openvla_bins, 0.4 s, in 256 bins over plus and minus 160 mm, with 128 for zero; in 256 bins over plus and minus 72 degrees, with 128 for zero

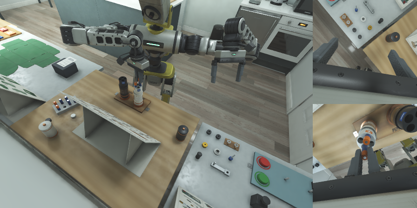R -87 -127 776, 1 71 71, -72 -49 49, 13. L 306 -108 654, 1 94 35, -98 7 -16, 110. Base. Camera 704, 7 -65 -75

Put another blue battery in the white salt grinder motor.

129 138 136 133 123 132 18 128 128 128 128 128 128 255 128 128 128
